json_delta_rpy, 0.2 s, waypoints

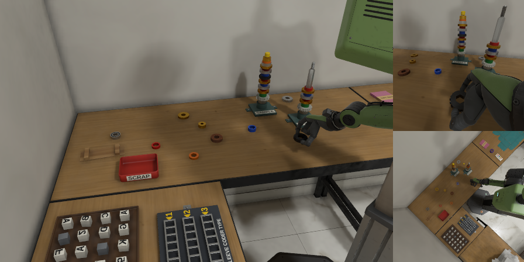R 301 -172 46, 30 42 -86, 81 -58 0, 28, tips 16 17 112, 15 76 112, 6 44 66, -10 41 58. Base. Camera -193 675 704, 66 -50 -56, -62 -79 -2

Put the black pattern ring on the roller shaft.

{"arm": {"position": {"x": 0.0, "y": 0.0, "z": -0.2}, "rotation": {"roll": -0.1, "pitch": -0.1, "yaw": -0.1}, "grip": 0.14, "thumb": {"thumb_x": 0.4, "thumb_y": 7.7, "thumb_z": -1.8}, "index": {"index_x": 0.9, "index_y": -7.2, "index_z": -2.1}, "middle": {"middle_x": 0.0, "middle_y": 0.0, "middle_z": -2.2}, "ring": {"ring_x": 0.0, "ring_y": 0.2, "ring_z": -0.4}}}
